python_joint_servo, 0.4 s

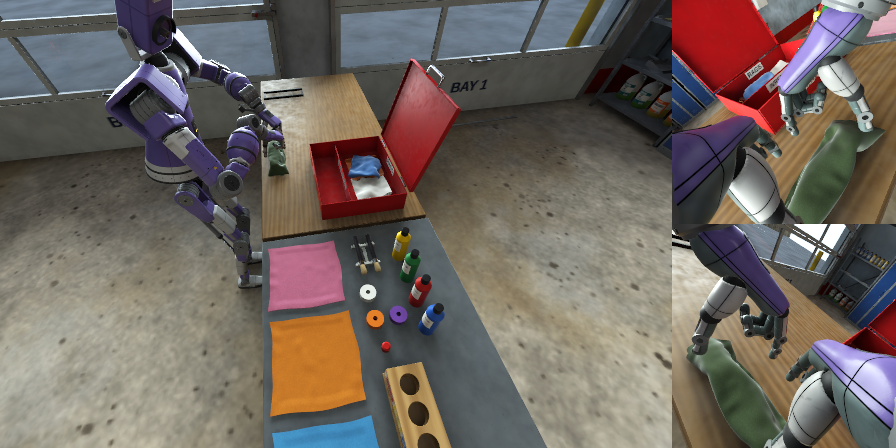R joints 38 27 -61 125 19 -80 46, 336 33 947, -6 10 -99, 88 47 0, 59, tips 15 -4 124, 15 97 125, 7 43 74, -10 40 67. L joints 36 60 -55 132 36 -57 41, 335 125 949, -5 -11 -99, -88 48 -1, 59, tips 15 4 124, 15 -97 125, 7 -44 74, -10 -40 66. Torso joints 530. Base. Camera 427 -1126 1734, 11 64 -76, 98 -18 -2
right.servo_j([0.671, 0.464, -1.058, 2.174, 0.338, -1.399, 0.796])
right.gripper.move(0.059)
right.move_thumb(0.015, -0.004, 0.124)
right.move_index(0.015, 0.097, 0.125)
right.move_middle(0.007, 0.043, 0.074)
right.move_ring(-0.010, 0.040, 0.067)
left.servo_j([0.624, 1.055, -0.963, 2.305, 0.628, -0.986, 0.716])
left.gripper.move(0.059)
left.move_thumb(0.015, 0.004, 0.124)
left.move_index(0.015, -0.097, 0.125)
left.move_middle(0.007, -0.044, 0.074)
left.move_ring(-0.010, -0.040, 0.066)
torso.move(0.530)
base.move(0.000, 0.000, 0.000)

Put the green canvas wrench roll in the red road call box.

right.servo_j([0.637, 0.466, -1.077, 2.137, 0.298, -1.344, 0.792])
right.gripper.move(0.064)
right.move_thumb(0.015, -0.007, 0.124)
right.move_index(0.015, 0.101, 0.125)
right.move_middle(0.006, 0.043, 0.073)
left.servo_j([0.595, 1.032, -0.984, 2.262, 0.592, -0.955, 0.699])
left.gripper.move(0.064)
left.move_thumb(0.015, 0.007, 0.124)
left.move_index(0.015, -0.101, 0.125)
